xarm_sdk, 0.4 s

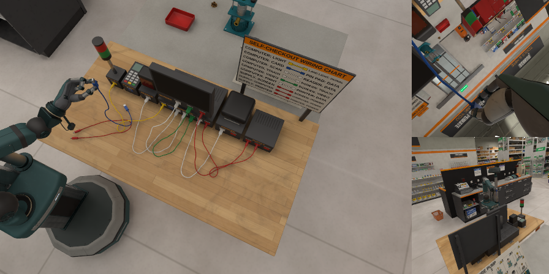R 268 528 1313, 81 55 18, -58 80 17, 2, tips 14 35 124, 20 58 126, 6 45 62. Base. Camera 831 264 2088, -15 31 -94, 90 43 0
arm.set_servo_cartesian([267.8, 528.1, 1313.2, 42.5, 75.8, 77.5])
arm.set_gripper_position(15)
arm.move_thumb(14.2, 34.8, 123.9)
arm.move_index(19.5, 58.1, 126.2)
arm.move_middle(6.5, 44.9, 62.1)
base.move(0.0, 0.0, 0.0)

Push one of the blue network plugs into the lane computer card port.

arm.set_servo_cartesian([290.0, 483.6, 1238.2, 49.9, 73.8, 81.4])
arm.set_gripper_position(0)
arm.move_thumb(19.3, 52.8, 116.9)
arm.move_index(19.6, 38.8, 118.1)
